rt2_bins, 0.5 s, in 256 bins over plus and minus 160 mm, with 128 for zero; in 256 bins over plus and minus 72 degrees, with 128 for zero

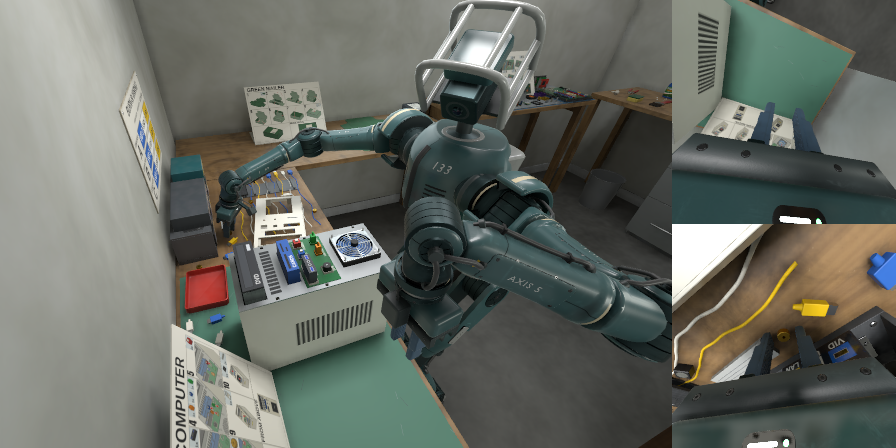R 619 -380 18, 18 -10 -98, 50 87 0, 32. L 400 390 326, 0 0 -100, -14 99 0, 27. Base. Camera 607 616 759, -30 -74 -60, -93 36 2

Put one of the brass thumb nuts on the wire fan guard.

0 128 128 135 128 128 128 235 128 128 128 128 128 128 193 128 128 128
